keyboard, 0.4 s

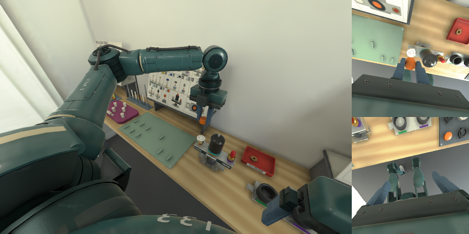R 209 263 22, 0 100 0, 79 0 -61, 110. L 106 274 354, 1 100 0, 79 -1 -62, 27. Base. Camera 478, 0 60 80, 100 0 0

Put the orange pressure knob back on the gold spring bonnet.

L> d47 f1 s43 x12
